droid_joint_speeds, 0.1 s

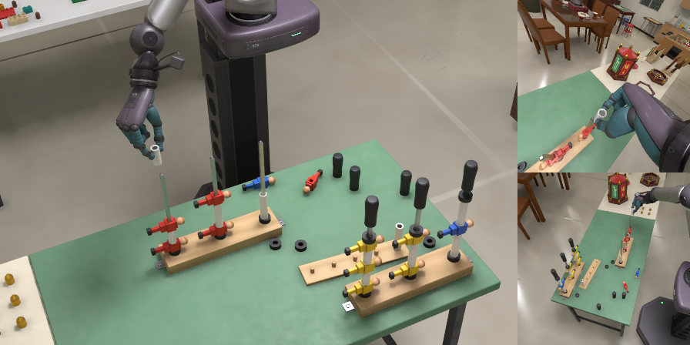R joints 35 34 -21 92 59 24 -31, 495 -424 346, 30 18 -94, 51 -86 0, 5, tips 15 33 124, 15 61 125, 7 45 63, -10 43 56, -22 42 51. Torso joints 804. Base. Camera 1781 -709 1464, -68 28 -68, 41 91 -4

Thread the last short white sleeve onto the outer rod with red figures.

[0.04, 0.01, 0.00, -0.02, 0.00, 0.03, -0.02, 1.00, 0.000, 0.000, 0.000, 0.000, 0.000, 0.000, 0.000, 0.000, 0.000, 0.000, 0.000, 0.000, 0.000, 0.000, 0.000, 0.000, 0.000, 0.000, 0.00]
